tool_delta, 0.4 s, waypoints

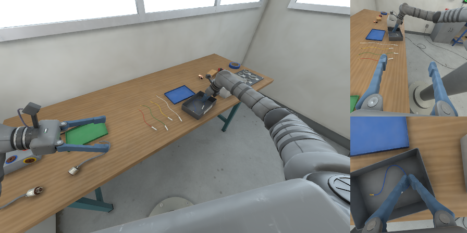R 212 578 673, -23 92 32, 81 0 58, 0. L -257 355 237, 82 43 38, 43 -2 -90, 124. Camera 604, 0 75 66, 100 0 0

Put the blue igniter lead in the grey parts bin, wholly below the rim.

R500500500500500500513
